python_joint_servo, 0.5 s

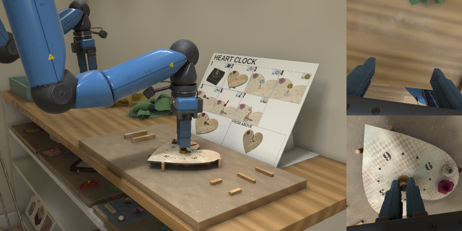R joints 22 3 104 0 -106 20, 425 -351 74, 0 0 -100, 67 74 0, 13. L joints 1 29 88 3 -113 160, 601 212 192, 7 -5 -100, -35 -94 3, 94. Torso joints 780. Base. Camera -329 -886 384, 77 58 -25, 60 -80 -1
right.servo_j([0.377, 0.050, 1.807, 0.002, -1.857, 0.356])
right.gripper.move(0.013)
left.servo_j([0.016, 0.502, 1.540, 0.056, -1.976, 2.798])
left.gripper.move(0.094)
torso.move(0.780)
base.move(0.000, 0.000, 0.000)

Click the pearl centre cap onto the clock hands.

right.servo_j([0.378, 0.049, 1.816, 0.002, -1.865, 0.355])
right.gripper.move(0.028)
